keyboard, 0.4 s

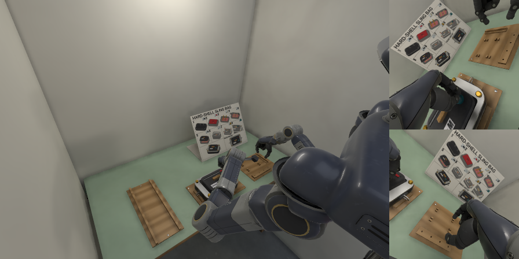R 402 680 846, 0 100 0, -57 0 82, 25, tips 15 19 124, 15 75 126, 6 44 74, -10 40 66, -22 39 60. L 195 725 736, -1 100 0, 7 0 -100, 0, tips 15 -42 123, 24 -51 125, 6 -50 124, -10 -41 60, -22 -40 55. Base. Camera 1623, 1 53 85, 100 -3 0

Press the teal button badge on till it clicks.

R> d2 r1 x1 L> f9 s1 thumb 0 -7 -2 index 0 3 0 middle 0 2 -1 ring 0 -1 -2 little 0 0 -2
